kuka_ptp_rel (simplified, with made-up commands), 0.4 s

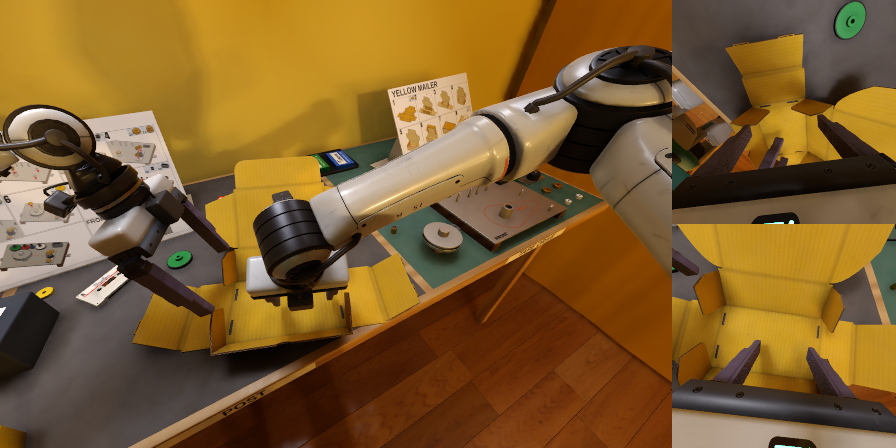R joints 106 12 -108 113 -104 75 -74, 431 -1 48, 38 1 -92, -2 -100 -2, 85. L joints 121 44 -122 102 -55 62 -48, 462 146 106, -1 -35 -94, 100 -3 1, 122. Torso joints 278. Base. Camera 155 -14 455, 75 -13 -65, -17 -99 0

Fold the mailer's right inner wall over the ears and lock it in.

R: PTP_REL {A1 2.67, A2 19.76, A3 8.59, A4 0.75, A5 16.64, A6 -0.08, A7 -21.36}
R: GRIP(26.5)
L: PTP_REL {A1 -2.11, A2 -0.19, A3 -0.96, A4 0.67, A5 -1.92, A6 -2.33, A7 0.53}
L: GRIP(109.8)
